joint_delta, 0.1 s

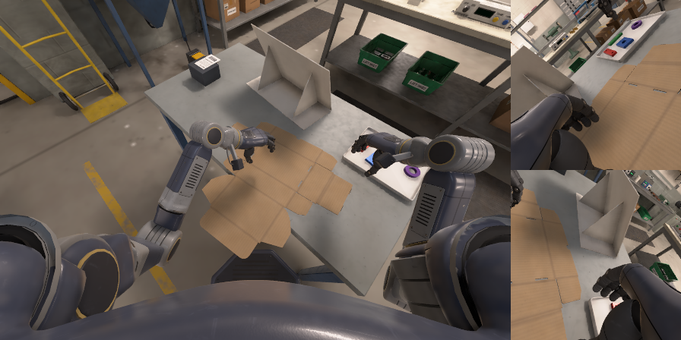R joints 84 28 -57 120 44 -94 -14, 408 -323 967, 3 2 -100, 98 18 3, 69, tips 15 5 125, 21 88 125, 4 89 125, -12 89 122, -28 94 108. L joints 14 23 -36 95 42 -72 -34, 477 -19 900, 10 -18 -98, -47 86 -21, 69, tips 15 -5 125, 21 -88 125, 4 -89 125, -12 -89 122, -28 -94 108. Torso joints 609. Base. Head 0 60. Camera 99 -1 1453, 49 0 -87, 0 -100 0

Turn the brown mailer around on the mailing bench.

R435501465461481566507483t500508500i500493500m500494500r500491500l501490502 L501492498494498510492483t500492500i500507500m500506500r500509500l500510502 T499
